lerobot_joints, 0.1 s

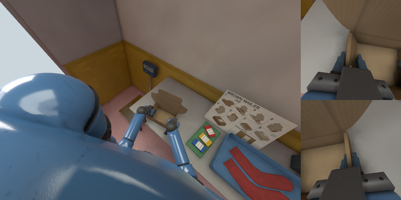R joints -42 4 85 -27 -63 49, 497 35 26, 60 -1 -80, -1 -100 0, 13. L joints 11 -11 102 15 -55 -18, 497 247 35, 61 -10 -78, -7 -100 7, 37. Torso joints 721. Base. Camera 90 36 857, 49 29 -82, 51 -86 0
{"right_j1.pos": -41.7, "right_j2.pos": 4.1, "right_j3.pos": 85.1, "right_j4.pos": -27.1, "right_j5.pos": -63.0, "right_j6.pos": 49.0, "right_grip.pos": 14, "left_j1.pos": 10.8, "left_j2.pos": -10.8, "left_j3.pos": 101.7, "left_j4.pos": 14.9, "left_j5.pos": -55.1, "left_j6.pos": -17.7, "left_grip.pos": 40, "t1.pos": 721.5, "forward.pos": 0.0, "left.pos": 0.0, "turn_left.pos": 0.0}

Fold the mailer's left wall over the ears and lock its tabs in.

{"right_j1.pos": -41.9, "right_j2.pos": 3.9, "right_j3.pos": 84.6, "right_j4.pos": -28.2, "right_j5.pos": -61.7, "right_j6.pos": 49.9, "right_grip.pos": 7, "left_j1.pos": 8.3, "left_j2.pos": -10.9, "left_j3.pos": 101.4, "left_j4.pos": 8.3, "left_j5.pos": -53.6, "left_j6.pos": -12.0, "left_grip.pos": 27, "t1.pos": 721.2, "forward.pos": 0.2, "left.pos": 0.0, "turn_left.pos": 0.0}
